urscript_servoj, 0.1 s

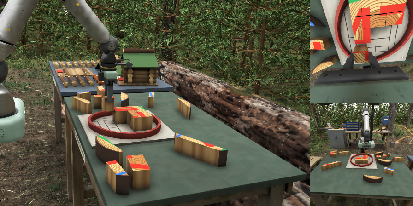R joints -8 23 -4 117 2 41 4, 481 42 123, -1 0 -100, -1 -100 0, 42. Torso joints 532. Base. Camera 170 -1289 497, 35 89 -28, 93 -36 4
servoj([-0.1472, 0.4032, -0.0628, 2.0384, 0.0404, 0.7101, 0.0647])
rq_move(158)
set_torso([0.532])
set_base([0.000, 0.000, 0.0000])

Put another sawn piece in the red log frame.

servoj([-0.1379, 0.4584, -0.0569, 2.0481, 0.0501, 0.6472, 0.0521])
rq_move(181)
